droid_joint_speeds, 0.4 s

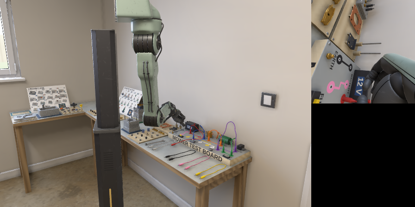R joints -64 7 85 -28 -43 -24, 431 493 105, 71 -8 -70, 10 99 -1, 5, tips 23 39 129, 24 73 131, 8 53 90, -13 48 80. Torso joints 799. Base. Camera -58 -1091 671, 16 96 -23, 99 -16 0

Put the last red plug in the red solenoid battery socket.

[0.15, -0.29, 0.64, 1.13, -0.60, -0.56, 0.96, 0.000, 0.000, 0.000, 0.000, 0.000, 0.000, 0.000, 0.000, 0.000, 0.000, 0.000, 0.000, 0.000, 0.000, 0.000, 0.000]
